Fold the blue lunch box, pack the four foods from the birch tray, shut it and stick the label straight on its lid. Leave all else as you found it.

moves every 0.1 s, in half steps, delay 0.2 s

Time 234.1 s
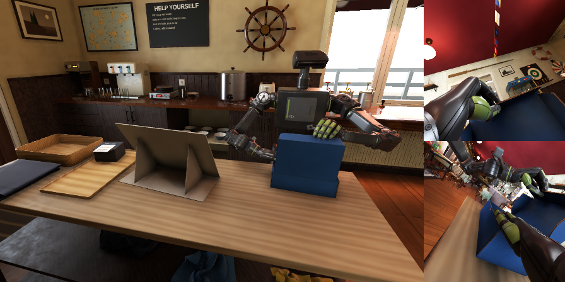C521 R577624472543587476576451458030t555604574i527643596m504653602r483645598l460622585e531615562 L598569442431527432510596528000t515460624i521447625m504445626r488445623l472446609e708594491

R447476520 L504500525
R418478531 L506500526507500499500
R401484536 L506504526
R400484535 L506504526502502501500
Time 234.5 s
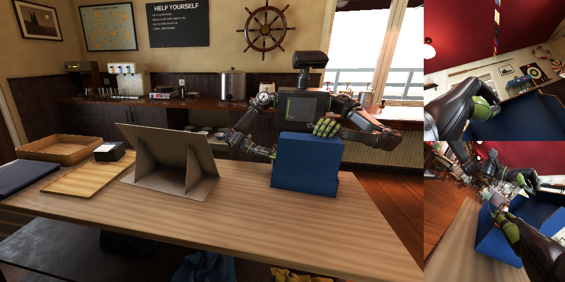C521 R566621476543587476576451458030t556604574i527643596m504653602r483645598l460622585e527613566 L599569446432529433511595530000t515460624i521447625m504445626r488445623l472446609e710593492

R408470533 L506508526499502502500
R423450525502500501500 L506510526498500503500t506478490i499504498r501508496l500501500e505510507
R457448510512508500500 L506510526498500503500
R493462492522516498500 L506512526495502504500
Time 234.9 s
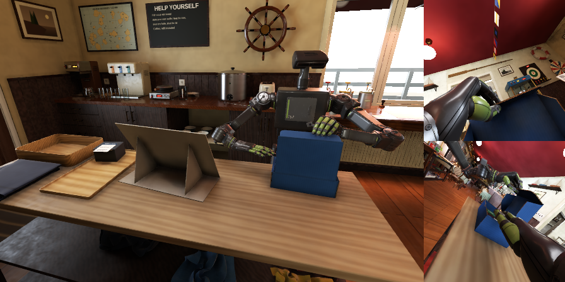C521 R545612483544587476576450457030t556604574i527643596m504653602r483645598l460622585e520607571 L601569452432527432510596528000t515460624i521447625m504445626r488445622l472446609e712594493

R514472483528518500500 L509522537491502504500
R519474479530520501500 L513530549485502505500
R522474478531520499500 L515540555483502509500e514546531
R521474480531520499500 L515546555482500511500e513544533
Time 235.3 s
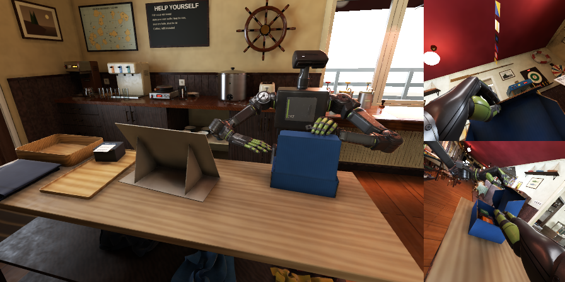C521 R547607480542590487569460440030t556604574i527643596m504653602r483645598l460622585e518602567 L603572459431519431508598519000t516460624i521446625m504445626r488445622l472446609e715600497

R519474479531522499500 L514550552482500508500
R517476478531522499500 L512552548484502507500
R518476480531520499500 L507540532490502506500
R518476480528520500500 L501520514t507478490i500503499r501507497l500502499
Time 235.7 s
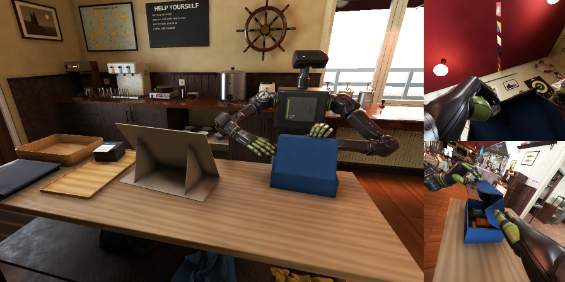C521 R552602475542591505557478421030t556604574i527643596m504653602r483645598l460622585e519596560 L607582470430504429502600503000t516460624i521447625m504445626r488445622l472446610e718608504

R517476478528522500500
R519478479531520499500
R534484476526516499500
R554494471519512499500
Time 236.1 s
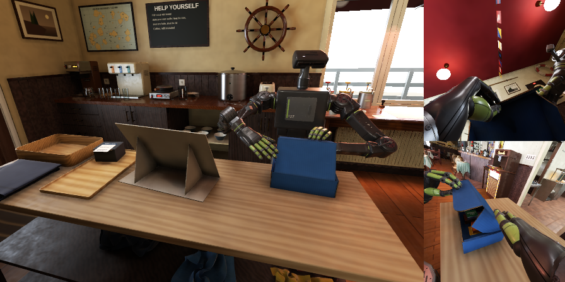C521 R556597471544588518544497410030t556604574i527643596m504653602r483645598l460622585e521590552 L607583471430502428501600502000t516460624i521446625m504445626r488445622l472446609e718609505

R574502466511506497500
R590510464506502497500e537500459
R590518464505500499500
R580524465505500499500
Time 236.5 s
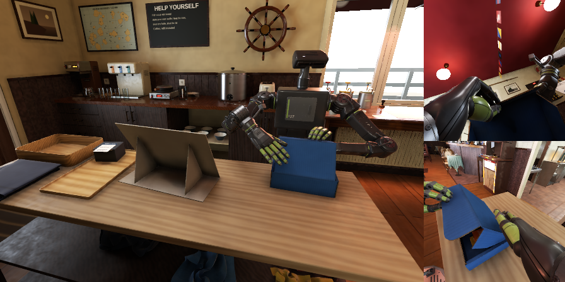C521 R573598463546585525540504409030t556604574i527643596m504653602r483645598l460622585e528588542 L607583471430502429501600502000t516460624i521446625m504445626r488445622l472446609e718609505

R566530469506500497500
R552536474506500497500
R531528486
R512512495
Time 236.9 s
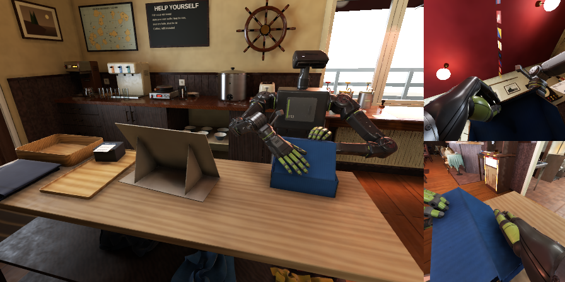C521 R586606457548583529541509409030t556604574i527643596m504653602r483645598l460622585e538589535 L607583471430502429501600502000t516460624i521446625m504445626r488445622l472446609e718609505

hold
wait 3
R497498501 Lt507477489m501508496l500501500
R496498502
hold
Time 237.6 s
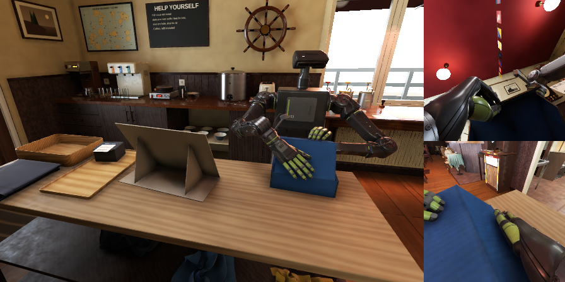C521 R587606456548583529541508409030t556604574i527643596m504653602r483645598l460622585e539590534 L607583471430502429501600502000t516460624i521446625m504445626r488445622l472446609e718609505

hold
R499498502
hold
R499504502 L497504505507502499500t504486495i500502500m500505498r500504498
R500520504 L498508515515500497500t501498499i500501500m500501500r500501500l500501500
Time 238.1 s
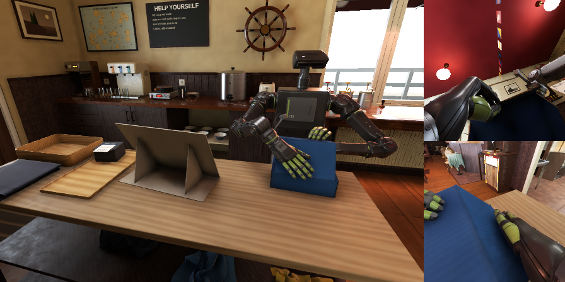C521 R586606457548583529541508409030t556604574i527643596m504653602r483645598l460622585e538590534 L607583471430502428501600502000t516460624i521446625m504445625r488445622l472446609e718609505

R501534505500498500500 L499512522524498495500t500502500i500498500m500498500r500498500l500498500
R501532505497496501500 L497514521529498494500t501503500i500496500m500496500r500496500l500497500
R501520505495498501500 L496516519530500492500t501506500i500491500m500491500r500496499l500488500
R501514505494500503500t499500500i499499502 L498520512531500490500t501519499i500481500m500479499r500483499l501476499e499494495
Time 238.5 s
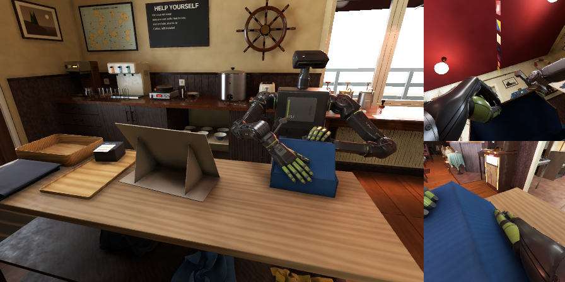C521 R586612457547584528542507409030t557604574i527644595m504653602r483645598l460622585e539593536 L607586475432518429506598519007t515465624i521444625m504442625r487441622l472444610e718611506

R501512505494500503500i499499502 L500520504531500490500t500521499m500483500r500483499l500482500
R500510504495498504500i499498503 L498520496528500491500t499515500m500490500r501485498l500488499
R500510504495498504500t498500501 L497520494525500493500t499504500r500494500
R500510504494500503500t500500501 L499522495519500495500t499498500m500501500r500500501l500499500
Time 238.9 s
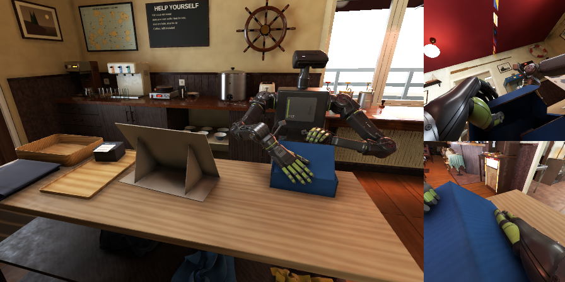C521 R586614457546586524542503409031t556604574i528646594m504653602r483645598l460622585e538595538 L607591475433535435512592537043t516483624i521427625m504425625r488424621l473424609e718609505

R501510503494500503500t501500501 L498526492515500495500t500497500r499502501
R501510503493498505500t499500501i498497504 L497530489509500496500r499503501
R501512503490498506500 L499532490
R501512503485498505500t499500500i500496505 L501534498503500499500e505508507
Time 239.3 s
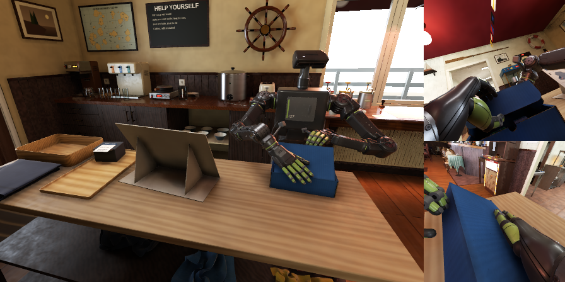C521 R586615457544588517541497409032t555604575i526647593m504653602r483645598l460622585e537597539 L607596475434544439515587547041t515481624i521426625m504425625r488425621l473423609e718610505

R501514503484498507500t501500500i501495506 L501534503e505508507
R502514501483498509500i501495506 L501532505
R502514501483498509500i501494507 L502528508
R501514503483498506500i501494507 L502524508r499498501
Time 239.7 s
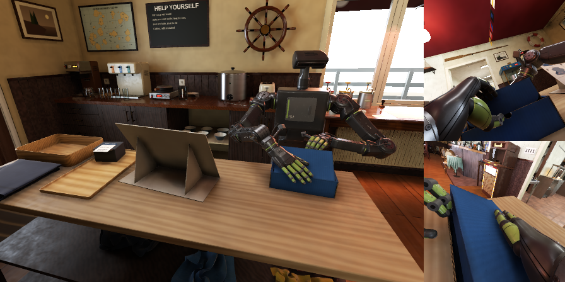C521 R586617456540591507541488410031t556604574i526646593m504653602r483645598l460622585e535600543 L607603475435545439515587547041t515481624i521426625m504425625r488427621l473423609e719612507

R501514503483498506500i502493508 L504522509r499497501
R502516501482498508500i502492508 L503522511
R501514503484498507500i502492508 L504520509
R501510505493498505500i502492508 L501510505
